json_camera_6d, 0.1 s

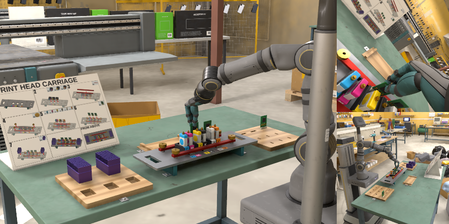R 88 39 1526, 7 92 38, -51 -29 81, 0, tips 13 33 105, 21 42 105, 4 43 105. Base. Camera 1390, -1 -97 -26
{"arm": {"position": [0.088, 0.039, 1.526], "rotation": [-0.858, 0.253, -0.446, -0.508, -0.294, 0.810], "gripper": 0.000, "thumb": [0.013, 0.033, 0.105], "index": [0.021, 0.042, 0.105], "middle": [0.004, 0.043, 0.105]}, "base": [0.000, 0.000, 0.000]}

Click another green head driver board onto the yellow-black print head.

{"arm": {"position": [0.089, 0.041, 1.527], "rotation": [-0.858, 0.253, -0.446, -0.508, -0.294, 0.810], "gripper": 0.000, "thumb": [0.016, 0.052, 0.097], "index": [0.017, 0.032, 0.100], "middle": [0.004, 0.035, 0.101]}, "base": [0.000, 0.000, 0.000]}
